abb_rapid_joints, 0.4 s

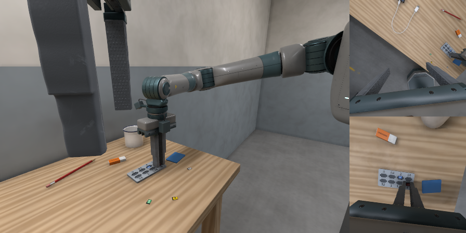R joints 76 31 -82 87 -102 90 -75, 670 -179 21, 1 0 -100, -77 -64 0, 15. L joints 105 24 -88 69 -80 102 -134, 718 167 291, 0 0 -100, 0 -100 0, 128. Torso joints 661. Camera 666 353 338, -10 -96 -27, -99 10 -1
T_ROB_R: MoveAbsJ [76.4,31.3,-82.3,86.9,-102.2,89.6,-75.0], vmax, fine, tool0;
T_ROB_R: g_MoveTo 14.7;
T_ROB_L: MoveAbsJ [104.5,23.8,-88.3,69.1,-80.3,101.7,-133.5], vmax, fine, tool0;
T_ROB_L: g_MoveTo 128.0;
Set_torso [661.1];

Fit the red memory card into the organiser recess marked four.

T_ROB_R: MoveAbsJ [76.3,31.2,-82.4,86.7,-102.2,89.5,-75.5], vmax, fine, tool0;
T_ROB_R: g_MoveTo 29.7;
